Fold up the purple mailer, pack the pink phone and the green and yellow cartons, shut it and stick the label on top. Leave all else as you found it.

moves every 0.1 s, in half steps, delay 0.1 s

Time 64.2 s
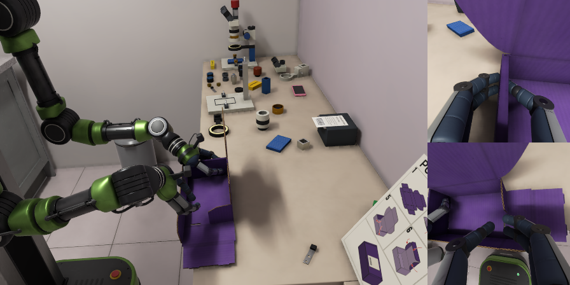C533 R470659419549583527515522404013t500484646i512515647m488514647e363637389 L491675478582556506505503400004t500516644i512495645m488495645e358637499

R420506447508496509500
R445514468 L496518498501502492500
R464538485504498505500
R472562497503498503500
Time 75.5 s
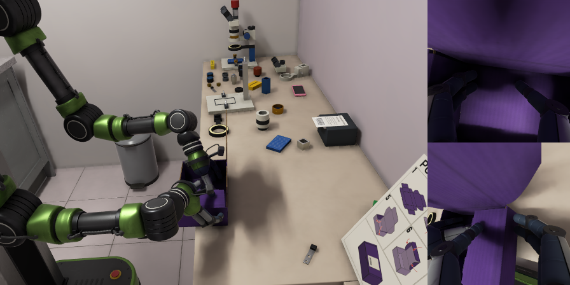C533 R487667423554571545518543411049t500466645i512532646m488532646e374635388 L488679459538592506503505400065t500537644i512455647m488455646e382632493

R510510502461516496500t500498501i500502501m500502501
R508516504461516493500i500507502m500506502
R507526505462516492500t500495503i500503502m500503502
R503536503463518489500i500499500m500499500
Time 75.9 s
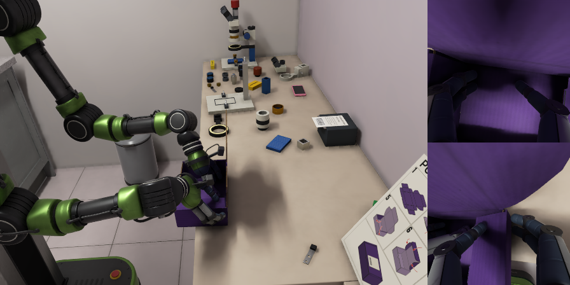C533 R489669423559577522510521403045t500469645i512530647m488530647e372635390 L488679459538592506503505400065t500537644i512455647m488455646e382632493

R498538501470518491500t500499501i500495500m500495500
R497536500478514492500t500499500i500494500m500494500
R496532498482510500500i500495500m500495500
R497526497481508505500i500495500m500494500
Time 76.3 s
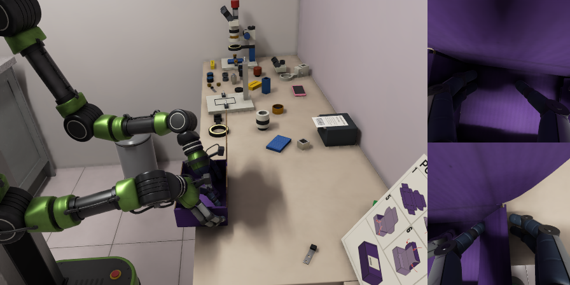C533 R489674423564576504501504400041t500468646i512525647m488526647e368636391 L488679459538592506503505400065t500537644i512455647m488455646e382632493

R500520497479508509500i500494500m500494500
R502512496485506510500i500495500m500495500
R502508496491502508500i500495500m500494500
Ri500494500m500494500
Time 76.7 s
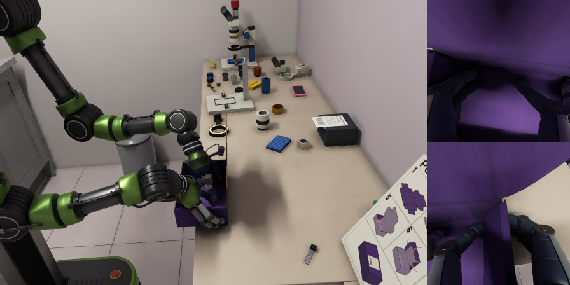C533 R489677423561579493497494400035t500468646i512519647m488519647e370636392 L488679459538592506503505400065t500537644i512455647m488455646e382632493

Ri500495500m500494500
Ri500494500m500494500
Rt500505499i500496499m500496499
Rt500516495i500489495m500490495
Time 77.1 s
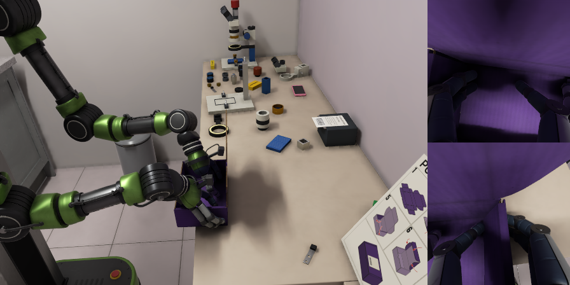C533 R489677422560580493497493400030t500468646i512515647m488514647e370636392 L488679459538592506503505400065t500537644i512455647m488455646e382632493

Rt500526491i500482491m500483491
R500502500502500499500t500526490i500480490m500480490
R497500497513500497500i500479491m500479491
R496498493526500491500t500519493i500478491m500479491
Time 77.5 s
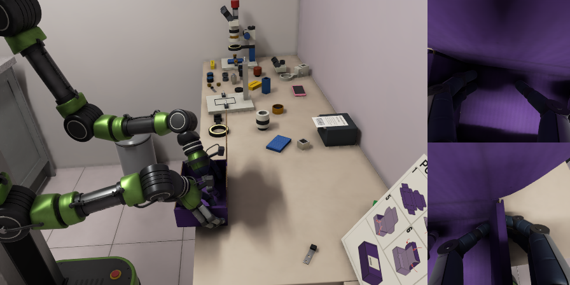C533 R489678421560580492497493400012t500481642i512511645m488510645e370636392 L488679459538592506503505400065t500537644i512455647m488455646e382632493

R495496491538500489500t500513496i500479491m500480491
R495496488541500487500m500480491
R497494490541502484500t500514495i500482491m500480491
R497494490537502482500t500516494i500483492m500480491
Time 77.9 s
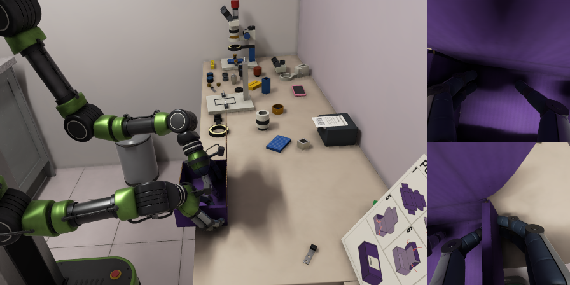C533 R489678420564576508497513401004t500483642i512504644m488505644e367636391 L488679459538592506503505400065t500537644i512455647m488455646e382632493

R496492493527502486500t500518492
R499492496t500519491i500486493
hold
hold
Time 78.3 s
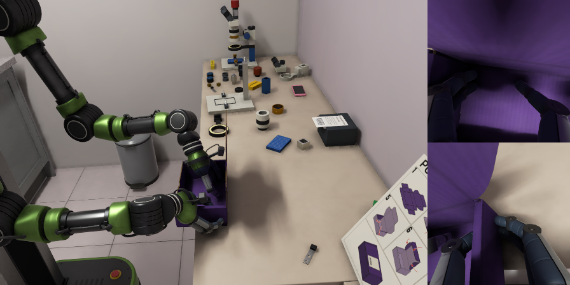C533 R488678419569570517498526403004t500482644i512501644m488505645e363637390 L488679459538592506503506400065t500537644i512455647m488455646e382632493

hold
R499490506488504492500t500517493i500490495m500484493
R498492510476504484500t500515494i500492496m500486494
R497492513470506483500t500513495i500493496m500487494
R497496513473506483500t500511496
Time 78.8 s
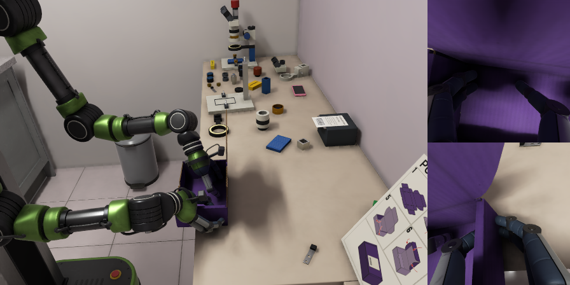C533 R489677419572569512497520402005t500482644i512502645m488505645e362637390 L488679459538592506503505400065t500538644i512455647m488456646e382632493

R499498511476508486500t500509496
R498500510477508488500t500508497
R498500510479506484500i500491495m500487494
R498504510481504480500t500507497m500488495 L493524501500500503500
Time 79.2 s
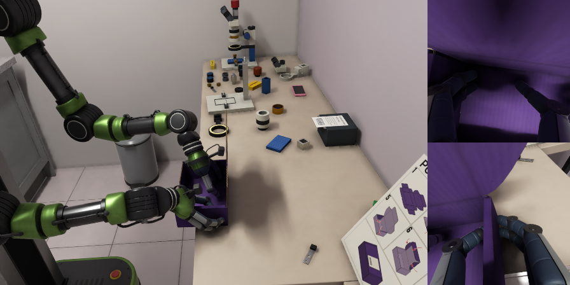C533 R489677420577564499494505400005t500483643i512504646m488505645e359637390 L488679459538592506503506400065t500537644i512455647m488455646e382632493

R498508507487504477500t500510497i500490496m500488495
R498514507491504479500
R498518507495504481500i500492496m500490496
Rt500512496i500492496m500491496
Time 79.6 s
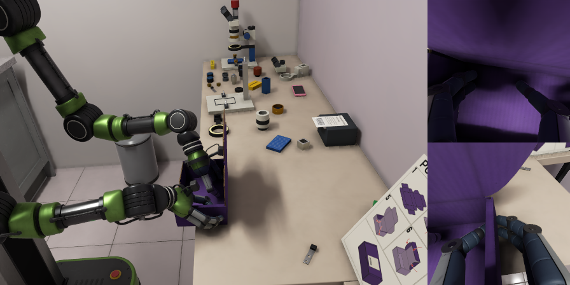C533 R488676420581559495495499400005t500481644i512503645m488503645e358637390 L488678459539592506503505400068t500538644i512455647m488452646e383631493

hold
hold
hold
R499524508
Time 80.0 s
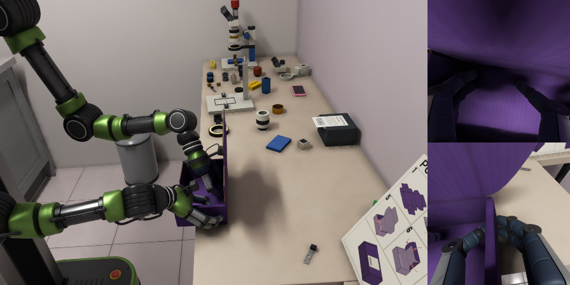C533 R488676420581559495495498400005t500481644i512503645m488503645e358637390 L488678459539592506503505400068t500539644i512455647m488453646e383631493

R499530508496504480500
R498530507
hold
R499530508495504481500
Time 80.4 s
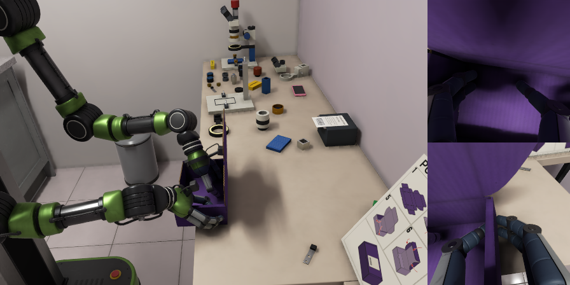C533 R488676420581559495495499400005t500481644i512503645m488503645e358637390 L488678459539592506503505400068t500539644i512455647m488453646e383631493

L494528502
hold
hold
R498534510495502478500
R498538510495502475500
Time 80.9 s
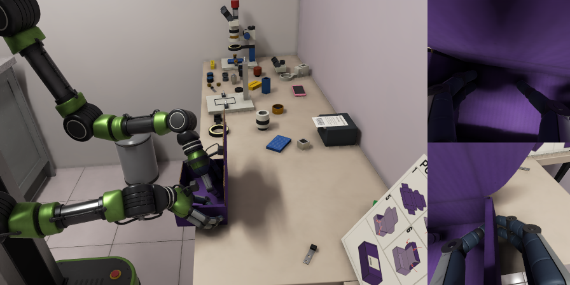C533 R488676420581559494494498400005t500481644i512502645m488502645e358637390 L488678459539592506503505400069t500540645i512455647m488453646e383631493

hold
hold
hold
hold
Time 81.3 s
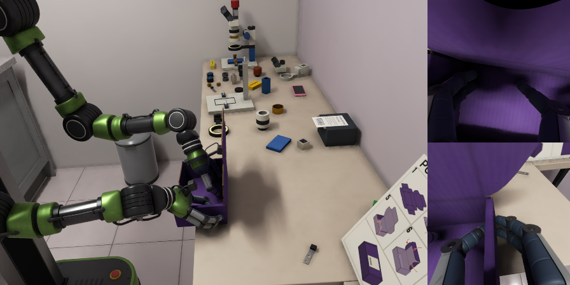C533 R488676420583555493495495400005t500480644i512502645m488501645e357637390 L488678459539592506503505400069t500540645i512455647m488454646e383631493

R500544513
hold
R500546513
R500550513
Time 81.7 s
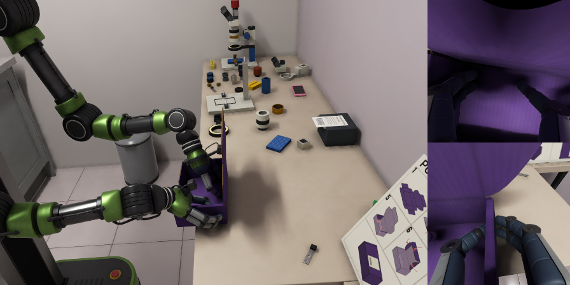C533 R488675419583555492495493400005t500479645i512501645m488500644e357637390 L488678459540592506503505400069t500540645i512455647m488454646e382632493

R500552513
hold
hold
hold
R500536513507506496500t500507498i500497499m500497499
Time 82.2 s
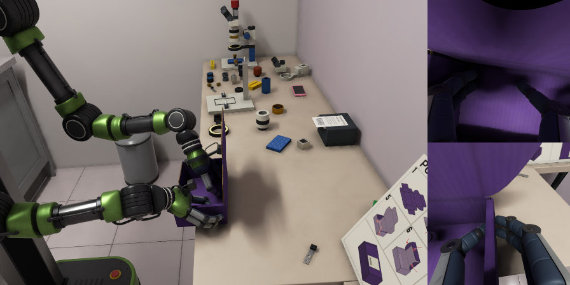C533 R488675419584554492495493400005t500479645i512501645m488500644e357637390 L488678459540592506503505400069t500540645i512455647m488454646e383631493

R500520513508506504500t500501500i500500501m500499500
R500512516510502510500t500499500i500502500m500502500
R499502514507498505500t500499500i500502500m500502500
R500496510504496505500i500501499m500500499
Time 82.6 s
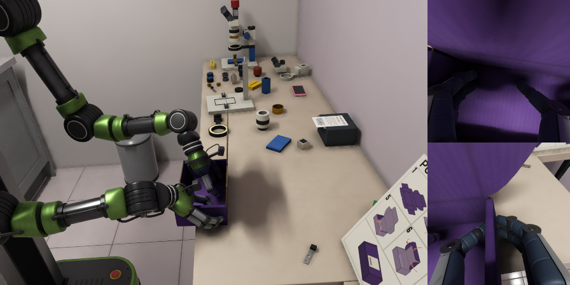C533 R488676420578563494495498400009t500478645i512504646m488504645e359637390 L488679459538592506503505400068t500539644i512455647m488453646e383632493

R502494509503496510500t500500499
R502496506503496510500t500503500
Rt500505500i500496498m500495497
Rt500506500m500493497
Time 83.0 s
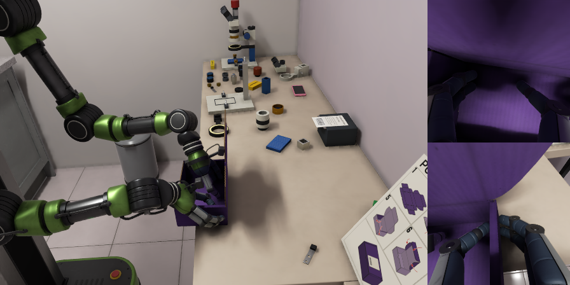C533 R489675421574567497497499400012t500479644i512508646m488508646e362637391 L488679459538592506504505400069t500539645i512455647m488453646e383632493

Rt500505500i500494497m500492496
Rt500501501i500499500m500499500
Rt500501500i500498499m500498499
Rt500506497i500494497m500494497
Rt500511495i500489495m500489495
Rt500512495i500488495m500488495
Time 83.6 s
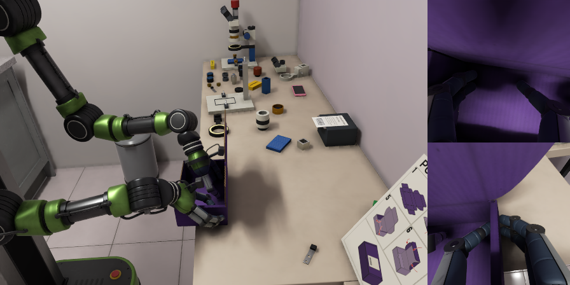C533 R489675421574567497497499400008t500484645i512508647m488508647e362637391 L488679459538592506504505400069t500540645i512455647m488453646e383632493

Rt500510496i500488495m500488495
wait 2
R497502500508500501500
R497504497518500500500
R498506494526500500500
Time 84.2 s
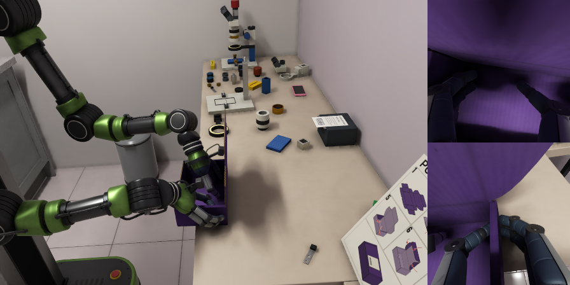C533 R489675421574567499497502400005t500486644i512507646m488508646e362637391 L488679459538592506504505400069t500540645i512455647m488453646e382632493

R496508493524500498500
R496508495510502497500
R497508500495504494500
R498508504482506491500i500493496
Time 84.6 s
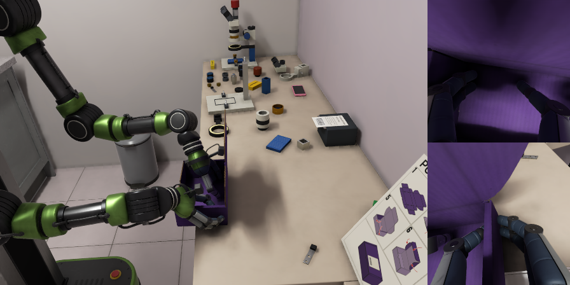C533 R489676420575565506497512401005t500484644i512505645m488507646e361637390 L488679459538592506504505400069t500540645i512455647m488454646e383631493

R497510505478508489500
R497512505477506485500
R495516504479504484500
R497518503486500483500
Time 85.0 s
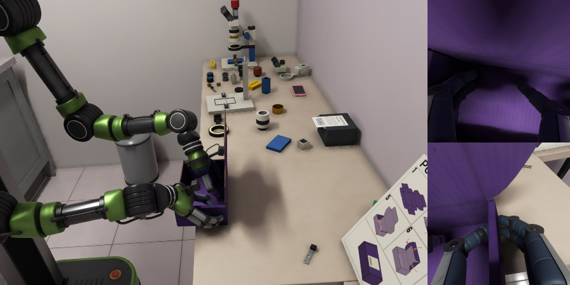C533 R489676421580560495493501400005t500485644i512506646m488506646e359637390 L488679459538592506504505400069t500540645i512455647m488454646e383631493

R496522501491500486500
Ri500490496
R497524503497502487500
hold
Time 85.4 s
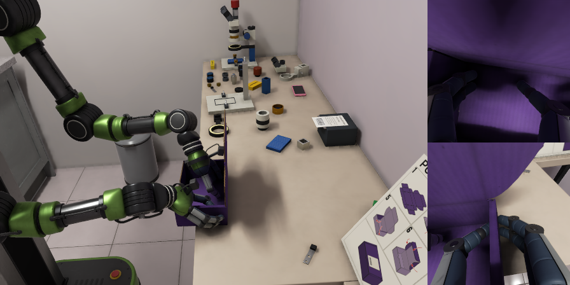C533 R489676421581558493494498400005t500484644i512506646m488506646e358637390 L488679459538592506503505400069t500540645i512455647m488454646e383631493

R497522503
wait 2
R495514507496502493500 L482508500503504503500
R496508508497502497500 L479492499503508503500
R508506509 L509490498
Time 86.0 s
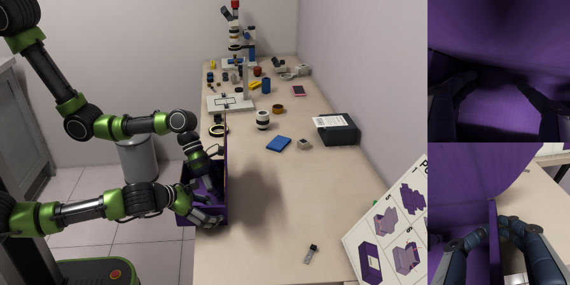C533 R488676421581559493493498400004t500484644i512506646m488506646e358637390 L488679459538592506503505400070t500541645i512455647m488454646e382632493

R524506507498500494500 L553490498
R554506502498498494500 L587492498500500500500t500503500i500499500
R581508501498496494500 L598496499500498500500t500502500
R602508498499494496500 L602498498500494500500
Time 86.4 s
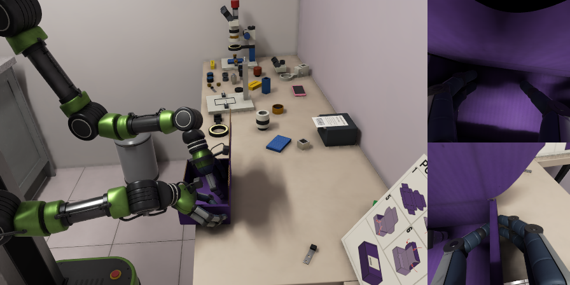C533 R492676422580559493493497400005t500484644i512506646m488506646e362637391 L493678459537593506500506400075t500546645i512455647m488454647e388629492

R605508499t500509497i500492496m500493497 L595496499500494500500
R577508499499494496500t500503499i500497499m500498499 L548482499
R538504499497496497500t500499500i500501500m500501500 L492466499500498497500t500499500
R494486499501494507500t500498500i500502500m500502500 L453442500501498494500t500495500i500503500m500503500
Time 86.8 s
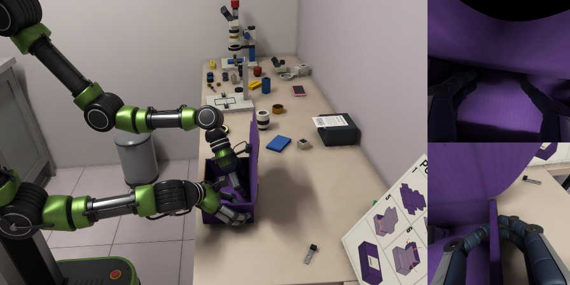C533 R509676422581559495496497400005t500484644i512506646m488506646e378634393 L509677458537593507503506400076t500547645i512454647m488454647e403621489

R467462501503494516500t500497500i500503500m500503500 L446426501501498489500t500497500
R453438500505494525500t500496500i500504500m500504500 L455418506503498487500t500496500i500504500m500504500
R446426501504494527500t500493501i500511500m500511501 L462424513503500485500t500493500i500505500m500506500
R441424497503496529500t500495501 L467432532505498481500t500498500i500502500m500502500
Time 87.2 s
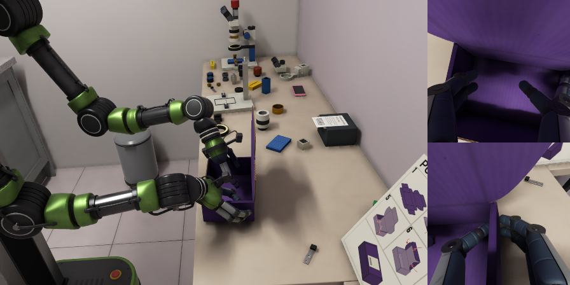C533 R506671422576565499499498400012t500481644i512509647m488509646e378634393 L502666459541591508504506400070t500544645i512457647m488457647e394626490

R441426497500498526500t500499501 L470440548505498478500t500492499i500506499m500506499
R456448497500500518500t500503501m500504500 L478458542504498483500t500502500i500500499m500499500
R476472499 Li500499500
Rt500502500i500501500
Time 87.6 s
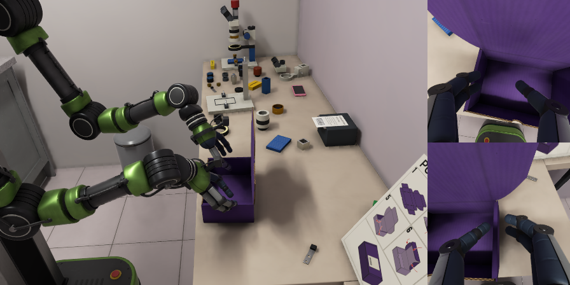C533 R497659421566575501501500400025t500477645i512519647m488519647e377634392 L497655465551585510506508401059t500538645i512462646m488461646e386630493

Lm500499500
L500500500
hold
hold
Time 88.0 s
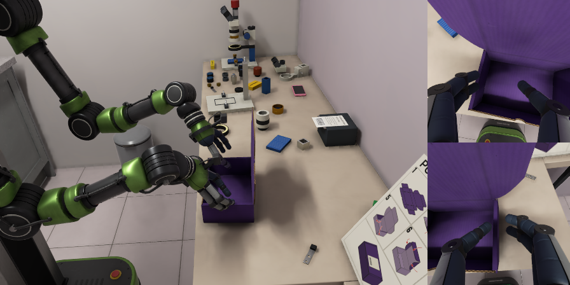C533 R496658421564577501501500400023t500479645i512520647m488520647e377634392 L497655466552585510506509401066t500542645i512459647m488459647e385631493

R496498501
R496496501 L496498501
R496496501 L494498502
R496496501
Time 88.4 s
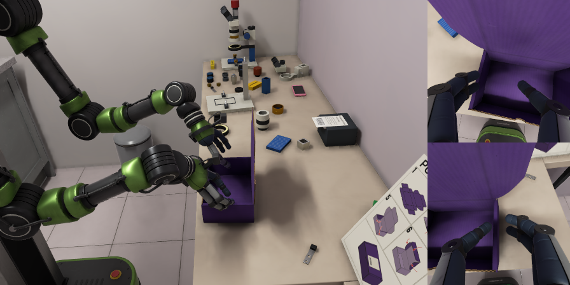C533 R496658421564577501501500400024t500479645i512520647m488520647e377634392 L497654466552585510506509401066t500542645i512459647m488459647e385631493

hold
hold
hold
R513522510500508500500i500499500m500499500 L491498523498492501500t500502500i500498500m500498500
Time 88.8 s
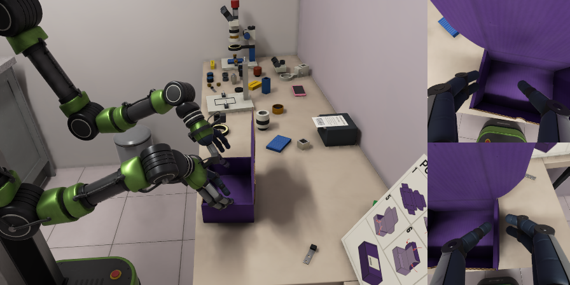C533 R496658422564577501501500400024t500479645i512520647m488520647e376634392 L496654466552585510506509401066t500542645i512459647m488459647e385631493

R525546518500514500500 L481498547495482504500
R532572517500514500500 L472498567494476505500
R529578513499510498500t500504500i500496500m500496500 L471498571494474505500
R517560504t500505500i500495500m500495500 L471496571494474505500
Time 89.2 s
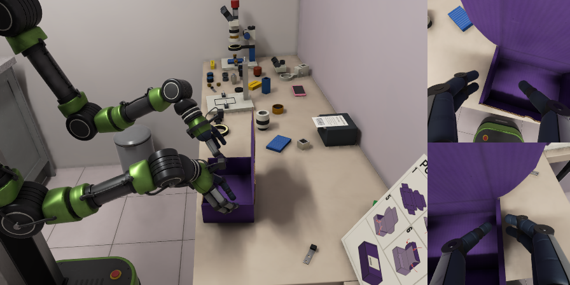C533 R500666424564577496495500400023t500479645i512519647m488519647e378634393 L493654474549586513515506401069t500543645i512458647m488458647e382632495

R506532501i500495500m500495500 L471498571495474507500
Rt500505500i500495500m500495500 L469496570494474508500
R498500501t500505500i500495500m500495500 L471498571494474508500
R500498518500498500500t500501500i500499500m500499500 L471498571494472505500
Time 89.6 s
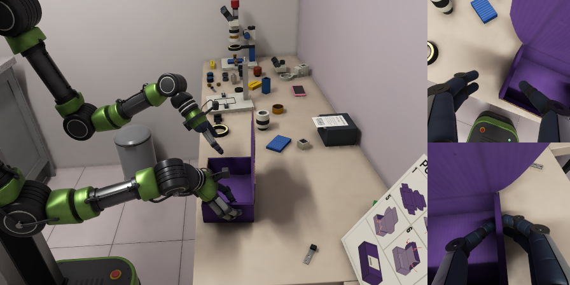C533 R501672424564576495493499400011t500486645i512513647m488513647e379634394 L488654486544588517530504405069t500543645i512458647m488458647e378633498

R502498540t500504499i500496499m500496499 L472496570494472505500
R504498574500494500500t500509496i500492497m500492497 L471498571494474505500
R504498603500494500500t500514493i500488495m500488495 L471496571495474507500
R504498624500492500500 L471498571495474507500
